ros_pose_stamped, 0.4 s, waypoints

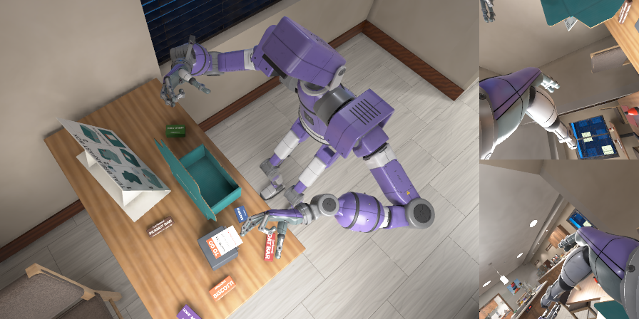R 455 -148 542, 0 100 5, 95 -1 32, 96, tips 15 -12 123, 24 105 124, 6 106 125, -10 40 66. L 520 278 350, 93 35 -13, -37 91 -20, 96, tips 15 12 123, 24 -105 124, 6 -106 125, -10 -40 66. Base. Camera 715 402 1291, -29 -35 -89, -79 61 2
right_pose: {position: {x: 0.4551, y: -0.1477, z: 0.5419}, orientation: {x: -0.400, y: -0.559, z: -0.589, w: 0.425}}
right_gripper: {position: 0.0960}
right_thumb: {thumb_x: 0.0150, thumb_y: -0.0123, thumb_z: 0.1230}
right_index: {index_x: 0.0239, index_y: 0.1054, index_z: 0.1244}
right_middle: {middle_x: 0.0059, middle_y: 0.1063, middle_z: 0.1253}
right_ring: {ring_x: -0.0104, ring_y: 0.0404, ring_z: 0.0661}
left_pose: {position: {x: 0.5203, y: 0.2781, z: 0.3505}, orientation: {x: -0.209, y: 0.721, z: 0.055, w: 0.659}}
left_gripper: {position: 0.0960}
left_thumb: {thumb_x: 0.0150, thumb_y: 0.0123, thumb_z: 0.1230}
left_index: {index_x: 0.0240, index_y: -0.1054, index_z: 0.1243}
left_middle: {middle_x: 0.0059, middle_y: -0.1062, middle_z: 0.1253}
left_ring: {ring_x: -0.0104, ring_y: -0.0402, ring_z: 0.0660}
base: {forward: 0.0000, left: 0.0000, turn_left: 0.000}

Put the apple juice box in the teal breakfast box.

right_pose: {position: {x: 0.4551, y: -0.1477, z: 0.5420}, orientation: {x: -0.400, y: -0.559, z: -0.589, w: 0.425}}
right_thumb: {thumb_x: 0.0149, thumb_y: -0.0120, thumb_z: 0.1231}
right_index: {index_x: 0.0231, index_y: 0.1056, index_z: 0.1243}
right_middle: {middle_x: 0.0060, middle_y: 0.1063, middle_z: 0.1253}
right_ring: {ring_x: -0.0104, ring_y: 0.0404, ring_z: 0.0660}
left_pose: {position: {x: 0.4694, y: 0.2746, z: 0.2022}, orientation: {x: -0.345, y: 0.852, z: 0.053, w: 0.390}}
left_thumb: {thumb_x: 0.0150, thumb_y: 0.0120, thumb_z: 0.1231}
left_index: {index_x: 0.0231, index_y: -0.1056, index_z: 0.1242}
left_ring: {ring_x: -0.0104, ring_y: -0.0402, ring_z: 0.0659}
base: {forward: -0.0001, left: -0.0002, turn_left: 0.000}
